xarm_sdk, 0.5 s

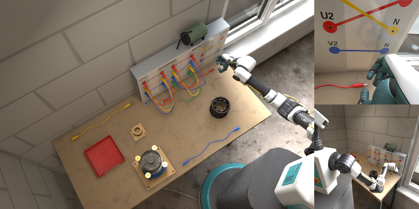R 565 -484 73, 34 31 -89, 65 -76 -1, 11, tips 17 29 106, 17 65 108, 6 44 74, -10 40 66, -21 39 59. Base. Camera 381 354 1418, 25 -30 -92, -84 -54 -5
arm.set_servo_cartesian([565.0, -483.9, 72.7, -179.3, -27.2, 40.5])
arm.set_gripper_position(98)
arm.move_thumb(17.3, 28.5, 106.4)
arm.move_index(17.4, 65.5, 108.0)
arm.move_middle(6.4, 43.7, 73.8)
arm.move_ring(-9.5, 40.1, 65.9)
arm.move_little(-21.1, 38.9, 59.5)
base.move(0.0, 0.0, 0.0)

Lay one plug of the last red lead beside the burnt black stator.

arm.set_servo_cartesian([583.5, -491.7, 24.1, -180.2, -24.7, 43.8])
arm.set_gripper_position(101)
arm.move_thumb(17.2, 27.7, 106.4)
arm.move_index(16.8, 65.9, 107.8)
arm.move_middle(6.3, 44.1, 73.2)
arm.move_ring(-9.6, 40.0, 65.8)
arm.move_little(-20.9, 38.9, 59.5)
